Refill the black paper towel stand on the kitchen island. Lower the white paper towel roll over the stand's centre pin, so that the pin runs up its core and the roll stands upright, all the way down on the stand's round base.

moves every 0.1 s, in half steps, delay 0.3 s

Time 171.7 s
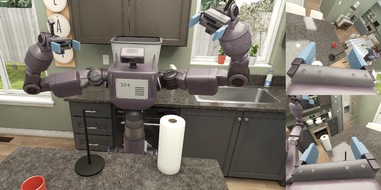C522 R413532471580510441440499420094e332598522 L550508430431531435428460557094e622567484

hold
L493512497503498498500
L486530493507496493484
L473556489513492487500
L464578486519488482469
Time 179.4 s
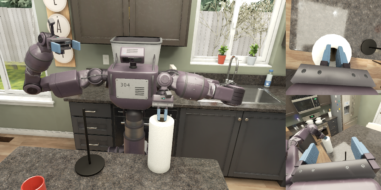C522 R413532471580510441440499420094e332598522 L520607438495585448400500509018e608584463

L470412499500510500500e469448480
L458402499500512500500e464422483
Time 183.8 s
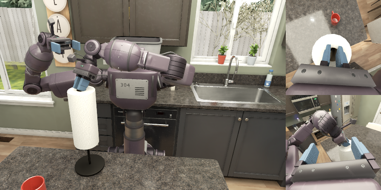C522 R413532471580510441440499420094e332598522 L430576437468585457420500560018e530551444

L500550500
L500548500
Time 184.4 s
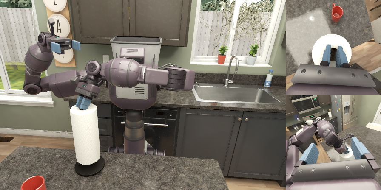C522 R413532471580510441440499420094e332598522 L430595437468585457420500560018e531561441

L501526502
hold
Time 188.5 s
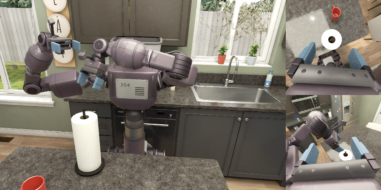C522 R413532471580510441440499420094e332598522 L438571446468585458420500560094e535546445

hold
hold
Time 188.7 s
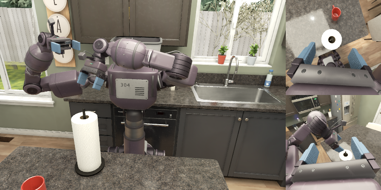C522 R413532471580510441440499420094e332598522 L438571446468585458420500560094e535546445

done
